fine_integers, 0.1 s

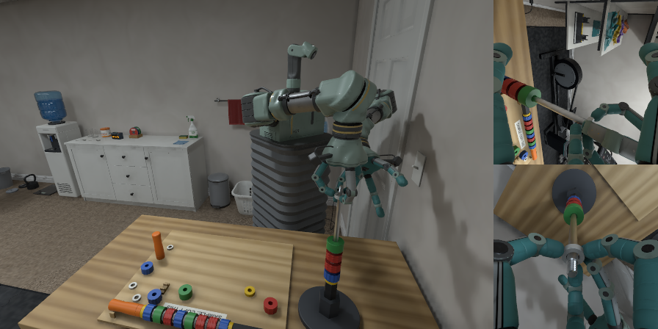R 611 -324 381, -1 0 -100, -87 49 1, 24, tips 0 -23 132, 17 8 132, -16 9 133. L 643 -248 372, 71 -50 -50, 64 16 75, 142, tips 0 82 147, 71 -41 147, -71 -41 147. Base. Camera 969 -763 671, -82 44 -35, 48 87 -4
61061,-32407,38066,15847,-27095,-88,2390,0,-2279,13222,1669,845,13219,-1614,871,13259,64336,-24833,37159,15555,14212,2617,14210,0,8200,14657,7106,-4104,14654,-7099,-4110,14656,0,0,0

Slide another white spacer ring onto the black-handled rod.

61102,-32317,37769,15860,-27102,-89,3343,0,-2784,13219,2173,1148,13213,-2169,1174,13255,64371,-24784,37140,15546,14219,2607,14210,0,8202,14656,7110,-4107,14652,-7107,-4110,14652,-5,-3,3
